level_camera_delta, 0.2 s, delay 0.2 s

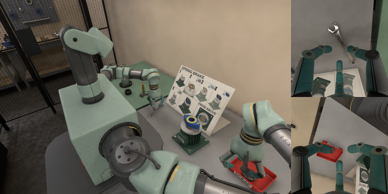R 276 559 332, 0 100 0, -48 0 88, 44, tips 0 -30 132, 26 15 133, -26 15 133. L -2 698 893, 0 100 -1, -74 0 67, 44, tips 0 30 147, 26 -15 146, -26 -15 146. Base. Camera 758, -6 57 82, 99 10 0

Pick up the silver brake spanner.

R500499501t500500500i500500500m500500500 L502508505498500498501t500500500i500500500m500500500 B500500500
